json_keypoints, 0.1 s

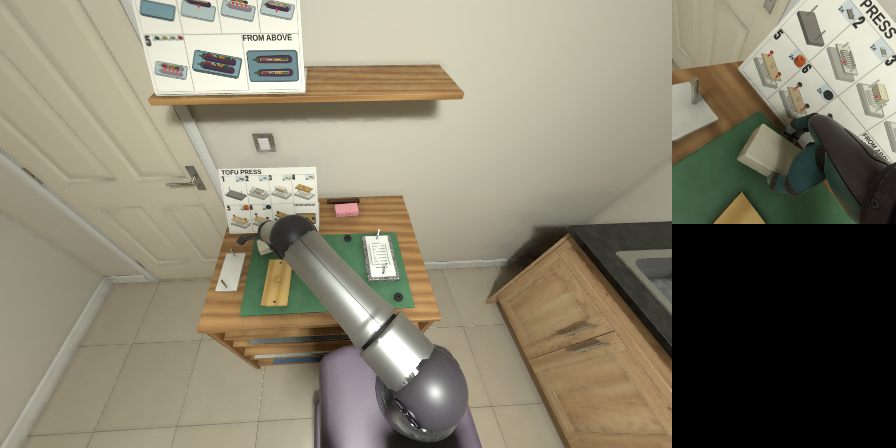R 646 401 56, 0 0 -100, 95 31 0, 52, tips 15 12 124, 23 79 125, 6 79 125, -10 40 61, -21 39 55. Base. Camera 20 153 928, 63 -4 -77, -5 -100 0
{"arm": {"points": [646.1, 401.9, 175.5, 612.1, 390.4, 55.6, 680.3, 412.6, 55.5], "thumb": [15.1, 12.1, 124.5], "index": [23.4, 78.6, 125.0], "middle": [5.9, 78.8, 124.8], "ring": [-9.8, 39.9, 61.4], "little": [-20.6, 39.1, 55.3]}, "base": [0.0, 0.0, 0.000]}

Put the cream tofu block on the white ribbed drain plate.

{"arm": {"points": [638.2, 347.7, 197.8, 612.0, 336.3, 77.8, 664.4, 358.1, 77.7], "thumb": [16.1, 24.1, 123.5], "index": [22.8, 71.7, 124.2], "middle": [5.9, 73.1, 123.8], "ring": [-9.9, 40.0, 58.8], "little": [-20.3, 39.5, 53.9]}}
